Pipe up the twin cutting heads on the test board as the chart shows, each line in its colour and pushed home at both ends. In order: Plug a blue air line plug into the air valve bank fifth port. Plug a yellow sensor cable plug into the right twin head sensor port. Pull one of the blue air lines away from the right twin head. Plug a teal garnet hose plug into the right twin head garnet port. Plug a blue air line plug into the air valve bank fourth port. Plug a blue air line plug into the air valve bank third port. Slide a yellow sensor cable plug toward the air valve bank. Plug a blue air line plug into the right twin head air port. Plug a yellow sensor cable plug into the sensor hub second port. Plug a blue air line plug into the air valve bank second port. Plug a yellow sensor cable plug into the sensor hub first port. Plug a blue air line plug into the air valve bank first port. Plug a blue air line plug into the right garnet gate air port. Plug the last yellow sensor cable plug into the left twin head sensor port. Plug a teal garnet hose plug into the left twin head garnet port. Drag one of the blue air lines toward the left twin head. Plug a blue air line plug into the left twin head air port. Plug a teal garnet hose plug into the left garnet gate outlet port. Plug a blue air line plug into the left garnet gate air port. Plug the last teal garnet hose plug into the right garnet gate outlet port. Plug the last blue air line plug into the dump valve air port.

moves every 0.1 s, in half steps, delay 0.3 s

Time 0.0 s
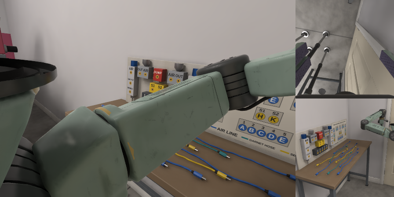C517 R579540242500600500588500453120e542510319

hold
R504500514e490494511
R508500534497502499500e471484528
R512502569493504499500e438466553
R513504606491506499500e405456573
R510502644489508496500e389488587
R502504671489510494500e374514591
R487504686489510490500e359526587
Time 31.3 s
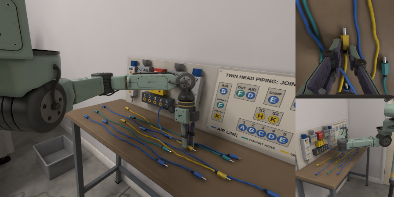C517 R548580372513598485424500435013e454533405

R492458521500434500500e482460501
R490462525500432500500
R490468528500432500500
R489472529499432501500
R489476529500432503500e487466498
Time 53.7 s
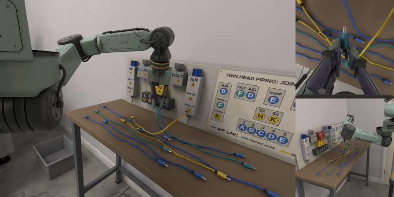C517 R518544386507597524595500470013e429499400

R574510549501520499500e548514505
R553516546500508497500e532512503
R535514538e518508502
R520510525
hold
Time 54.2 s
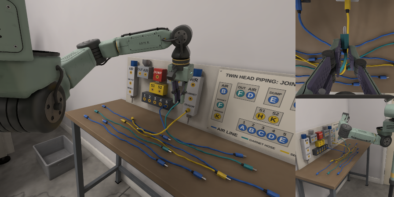C517 R540541393516597521578501438013e445502402

R500502503
hold
hold
hold
R509500510
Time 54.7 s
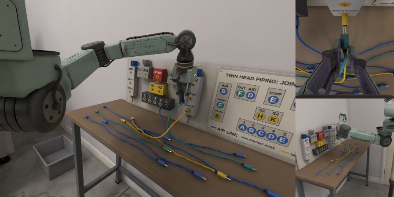C517 R545543398517596521578500437013e448503402

R519500521499500501500
R524500529497502503500
R524500527497502503500
R519500524
R515500516
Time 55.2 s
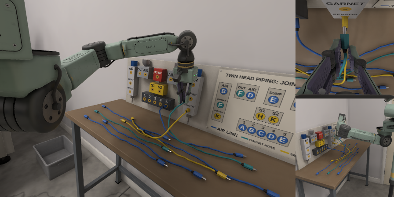C517 R547543401517596520578500437013e449504402

R509500513
R507500510
hold
hold
hold
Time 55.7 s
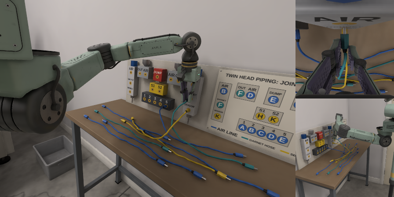C517 R551543406516597519577500436013e454505402

R501500501
hold
R503500503
R507500507
R509502513501500499500
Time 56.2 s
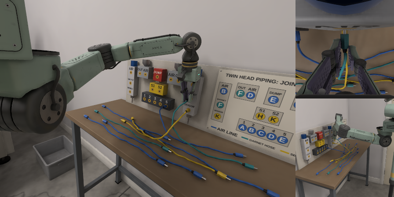C517 R552543406516597519577500436013e454505402

R512502516503500497500
R513502518
R513502518
R512504513
hold
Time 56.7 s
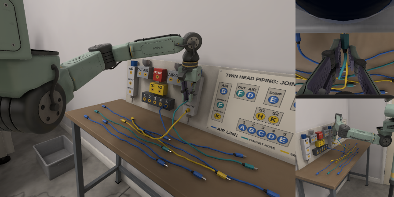C517 R553543407515597519577500436013e456505402

hold
R504502504e493490498
R497502497503500497500e489492499
R497502497501500499500
R497500497
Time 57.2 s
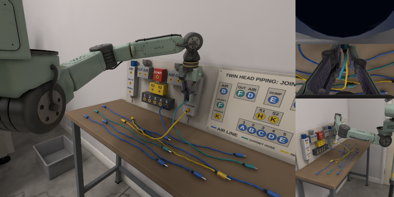C517 R553543408515597518577500436013e456505402

hold
hold
R500500500500500500500
hold
hold
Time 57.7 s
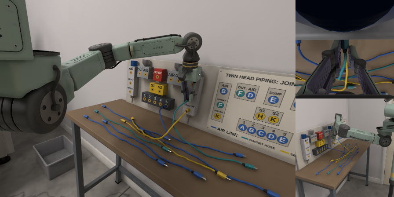C517 R553543408516597519577500436013e455504402

hold
R499500499500500500510
hold
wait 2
R499494499
R495484491
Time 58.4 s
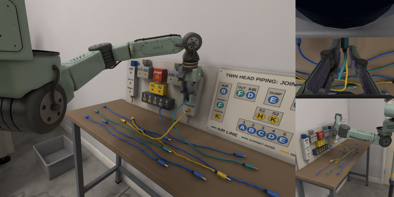C517 R553543407516597519577500436020e455504402

R484472479
R469462463
R454466450499492501500e466474496
R438484443497474503500
R429506451494456503500
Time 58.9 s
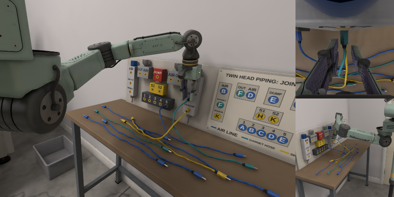C517 R551541406516597519577500436024e454503401

R432522467493444504500
R437530481491440505500e466492498
R444534489491438502500e468492497
R448534493491436502500e469496499
R450534499490436501500e469502499
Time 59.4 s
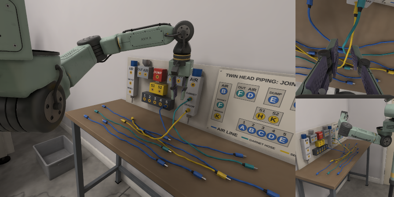C517 R535539393508598520593500464024e443498401

R455534504492438500500
R453536505492438500500
R454536506492436500500
R454538509493438498500e459506497
R454540509493438498500e452506495
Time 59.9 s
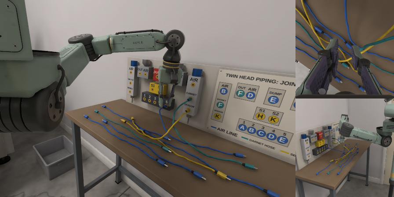C517 R523547392499599515599499513024e436498400

R451544509493438495500e446514495
R453552510493442495500e446520495
R460560509496452496500
R473558506497466497500
R486550502
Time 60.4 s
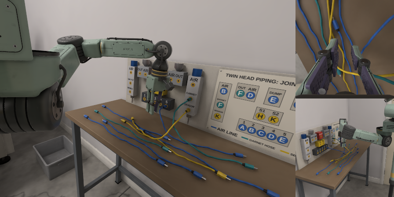C517 R511557394495600507577500563024e424501400

R496534501
R500516500500500500500
hold
hold
hold
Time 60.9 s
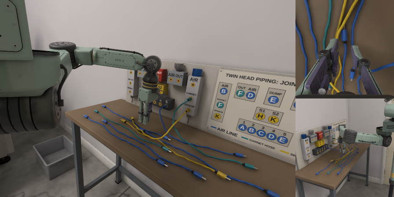C517 R505570396496600503559500581024e417507400

R510512493495496491492
R520524487490490483500
R525534486485486478500
R523536487485488478500
R513536491491492487500
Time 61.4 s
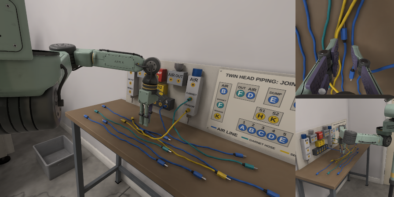C517 R507573395502600499556499583018e415511400

R506534495e493522501
R501526499e499510501
R500518500500502500507e497502500
Re497502500
hold
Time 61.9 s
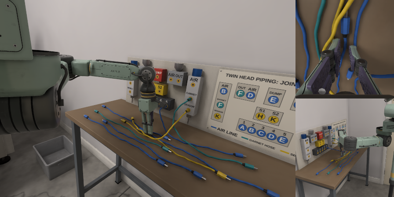C517 R510581393512599493550500586016e413519400

hold
hold
R494504503503500503500
R487504506504502507500
R478506512507504510500
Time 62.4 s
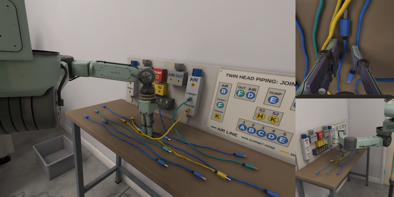C517 R510582393512599493551500586022e413519400

R474506516507504510500
R472506517505502509500
R475504514505500509500
R485504508509500516500
R497506503514500525500
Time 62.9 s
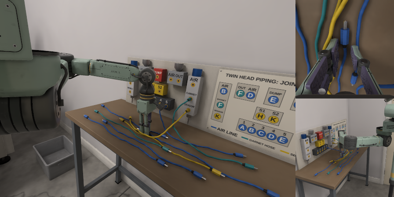C517 R506582395505600497553500585023e412517400

R504506499518500529500e572456513
R504506499519500526500
R503508500515500519500
hold
R499512501503500503500
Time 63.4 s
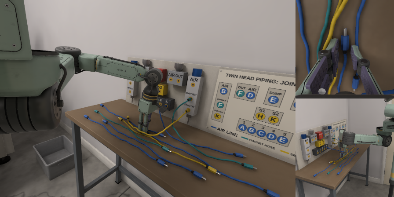C517 R505581396489599506553500585022e420511401

hold
hold
R496508498503500500507
R493506493503502500511
R491504487
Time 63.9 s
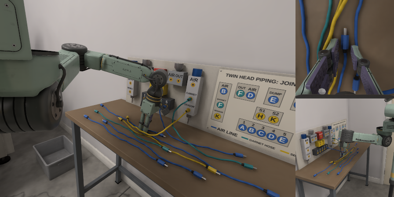C517 R505581396484598510553501585023e426508402

R488504484
R489502485
R492500488
R497494497
R501488501500500503489
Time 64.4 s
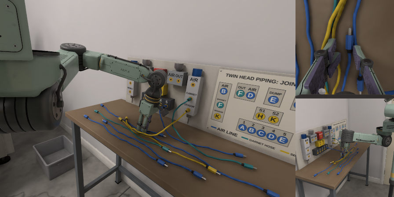C517 R503581393484598511554500584031e425508402

R504490507
R505496509
R505500509
R504502504
R501508501501496499500
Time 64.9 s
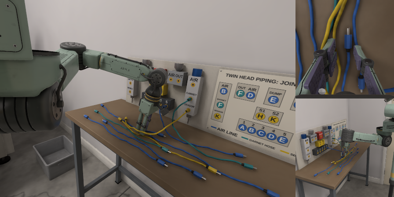C517 R503580393483598511554500584033e425506401

R500514500501492499500
R499514501500494500500
R501512501e501502501
Re503498500
R501512501
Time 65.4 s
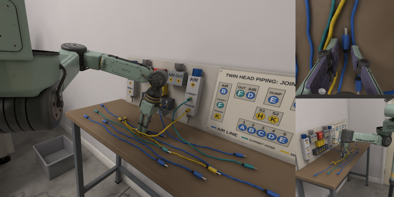C517 R504581394483598511551500586023e426507402

hold
hold
R501502501500500500500
hold
hold
hold
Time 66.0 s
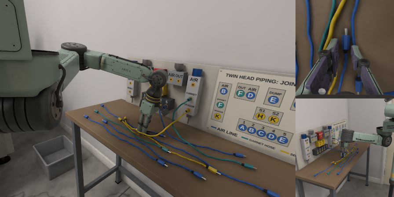C517 R504581394483598509551501586023e426507402

R500500500500500500500
hold
hold
hold
hold
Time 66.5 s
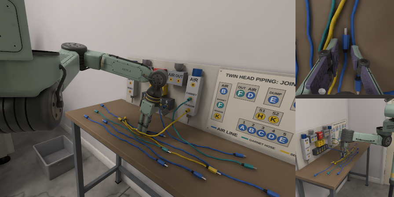C517 R504581394483598509551501586023e426507402

R500500500500500500523
hold
hold
hold
hold
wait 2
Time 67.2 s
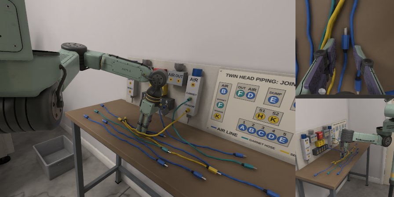C517 R504581394483598509551501586036e426507402

R500498500503498500500
R500492500
R500486500
R500486500
hold
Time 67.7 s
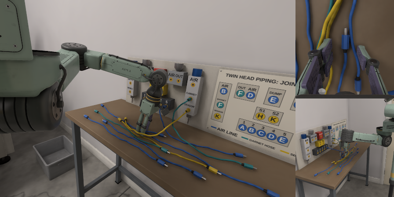C517 R504581394483598510551500586046e426506402

hold
hold
hold
R510500496495504488474
R520502490487508477500
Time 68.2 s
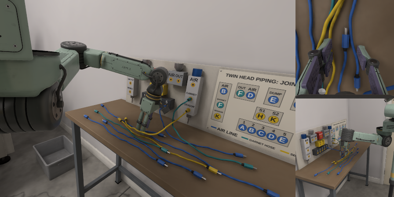C517 R504579394483598510551500586046e426506401

R528504486483506472500
R529506484483502472500
R523510487485500478500
R513514491490500483500
R507516496
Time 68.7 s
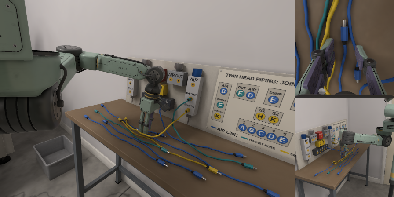C517 R508579392497600502554500584031e419513401

R501516499
R500510500
hold
hold
hold
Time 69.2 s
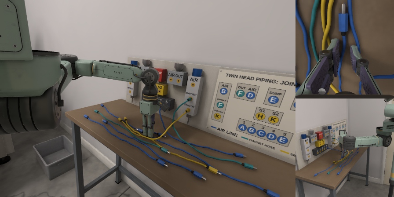C517 R511582391507600496554500584020e416518401

R500500500500500500503
hold
R496500501
R490502507501500504500e499488499
R481502512505500509500
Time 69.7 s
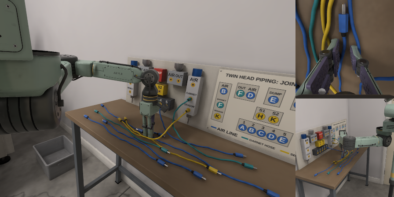C517 R511583391507600496554500584023e416519401

R474502516508500512500
R469502517508500512500
R468500518507500510500
R480498513507500510500
R493498504509500516500
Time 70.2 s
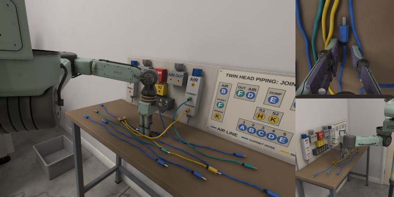C517 R506583393502600499554500584023e416516401

R501500499512500519500
R506500497513500520500
R506500497509500516500
R504502499505500509500
R501504499
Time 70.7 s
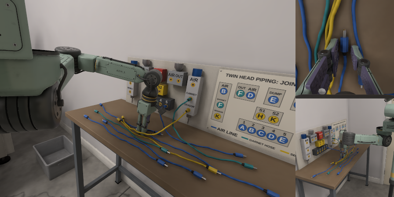C517 R503582395487599508554500584023e422510402

hold
hold
R501504499500500500477
hold
hold
hold
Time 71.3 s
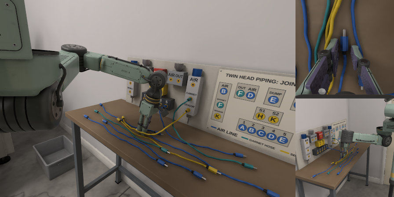C517 R504582395483598511554500584023e426509402

hold
hold
hold
hold
R501496501e497490497
